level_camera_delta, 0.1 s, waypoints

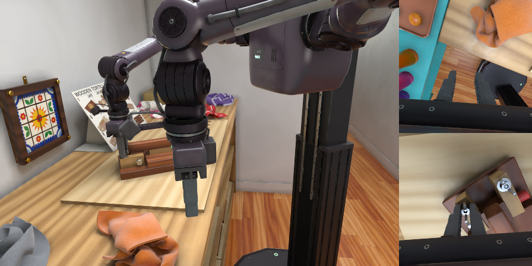R -278 364 898, -1 100 0, 17 0 98, 13. L -27 269 420, 0 100 0, -12 0 99, 31. Base. Camera 1279, -1 32 95, 100 4 0

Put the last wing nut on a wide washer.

R500500499500585500488 L500501500500501500500 B500500500
